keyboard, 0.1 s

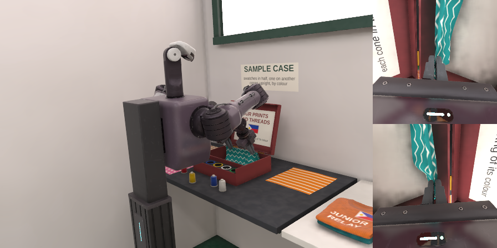R 328 544 1663, 39 87 30, 70 -49 53, 3. L 224 545 1796, 39 87 30, -69 49 -54, 3. Base. Camera 653, -2 21 98, 100 8 0

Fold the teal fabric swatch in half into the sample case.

R> a6 f4 s5 z3 L> a6 f4 s5 z3
